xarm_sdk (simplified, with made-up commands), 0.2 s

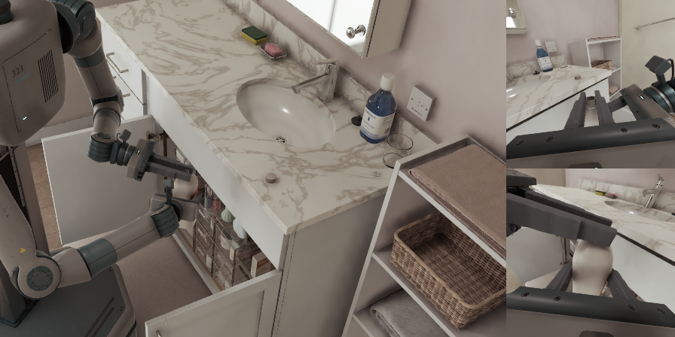R 442 189 691, -16 89 -43, 98 18 0, 67. L 451 175 788, 96 22 -18, 23 -97 0, 22. Camera 1013 -1008 1950, -22 72 -65, 93 36 8
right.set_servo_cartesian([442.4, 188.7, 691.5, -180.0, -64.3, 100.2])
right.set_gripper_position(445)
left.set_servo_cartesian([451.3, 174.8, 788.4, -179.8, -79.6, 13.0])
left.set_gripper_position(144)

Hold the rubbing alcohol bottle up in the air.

right.set_servo_cartesian([441.4, 188.7, 691.5, -179.9, -64.4, 100.1])
right.set_gripper_position(418)
left.set_servo_cartesian([451.4, 174.9, 789.0, -179.9, -79.7, 13.1])
left.set_gripper_position(93)
